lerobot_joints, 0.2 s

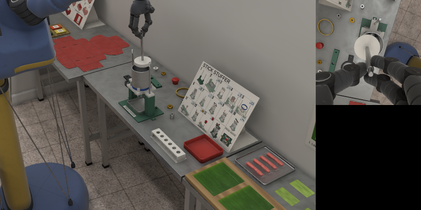R joints 126 42 -119 130 -70 18 -22, 585 -199 436, -1 1 -100, -96 -29 0, 0, tips 0 -12 176, 15 13 178, -15 3 175. Torso joints 819. Base. Camera -201 -2009 1330, 36 75 -56, 90 -43 1
{"j1.pos": 126.1, "j2.pos": 41.8, "j3.pos": -119.3, "j4.pos": 130.2, "j5.pos": -69.9, "j6.pos": 17.8, "j7.pos": -22.3, "grip.pos": 0, "thumb_x.pos": 0.0, "thumb_y.pos": -11.9, "thumb_z.pos": 175.9, "index_x.pos": 15.2, "index_y.pos": 13.2, "index_z.pos": 178.1, "middle_x.pos": -15.2, "middle_y.pos": 2.9, "middle_z.pos": 174.8, "t1.pos": 818.6, "forward.pos": 0.0, "left.pos": 0.0, "turn_left.pos": 0.0}

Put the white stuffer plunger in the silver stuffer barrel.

{"j1.pos": 126.3, "j2.pos": 42.6, "j3.pos": -119.7, "j4.pos": 131.3, "j5.pos": -70.1, "j6.pos": 17.6, "j7.pos": -21.9, "grip.pos": 0, "thumb_x.pos": 0.0, "thumb_y.pos": -4.6, "thumb_z.pos": 172.6, "index_x.pos": 15.2, "index_y.pos": 1.3, "index_z.pos": 173.2, "middle_x.pos": -15.2, "middle_y.pos": 1.6, "middle_z.pos": 174.2, "t1.pos": 818.9, "forward.pos": 0.0, "left.pos": 0.0, "turn_left.pos": 0.0}
